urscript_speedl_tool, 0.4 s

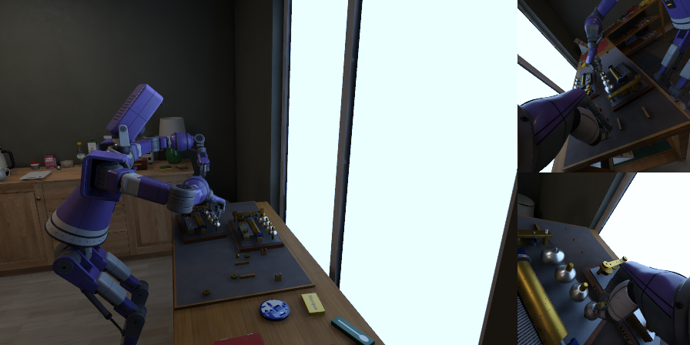R -207 638 1486, 2 100 1, 72 -2 70, 3, tips 15 33 124, 16 57 125, 7 45 63, -10 43 56. L -345 544 1911, 0 100 0, -42 0 91, 0, tips 15 -41 124, 23 -50 125, 6 -50 125, -10 -41 61. Base. Camera 748, 0 27 96, 100 0 0

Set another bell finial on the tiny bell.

speedl(in_tool([0.000, 0.000, 0.006, 0.00, 0.00, 0.00]), a=5) # right
rq_move(255) # right
set_thumb([0.000, 0.000, 0.000]) # right
set_index([0.000, 0.000, 0.000]) # right
set_middle([0.000, 0.000, 0.000]) # right
set_ring([0.000, 0.000, 0.000]) # right
speedl(in_tool([0.000, 0.000, 0.000, 0.00, 0.00, 0.00]), a=5) # left
rq_move(255) # left
set_thumb([0.000, 0.000, 0.000]) # left
set_index([0.000, 0.000, 0.000]) # left
set_middle([0.000, 0.000, 0.000]) # left
set_ring([0.000, 0.000, 0.000]) # left
set_base([0.000, 0.000, 0.000])
